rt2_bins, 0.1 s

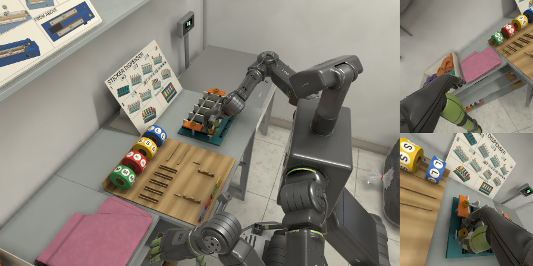R 420 -220 849, 0 -1 -100, 88 -48 1, 19, tips 15 29 125, 25 64 127, 6 63 125, -10 43 56, -22 42 51. L 310 440 1019, -1 0 -100, -100 0 1, 96, tips 15 12 123, 21 -106 124, 4 -106 125, -13 -107 122, -28 -104 102. Base. Camera 147 783 1792, 23 -70 -68, -95 -31 0

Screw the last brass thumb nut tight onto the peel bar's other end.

0 128 128 128 128 128 128 174 128 124 128 128 133 127 128 132 128 128 128 128 128 127 129 128 128 128 128 128 128 0 128 128 128 128 128 128 128 128 128 128 128 128 128 128 128 128 128 128
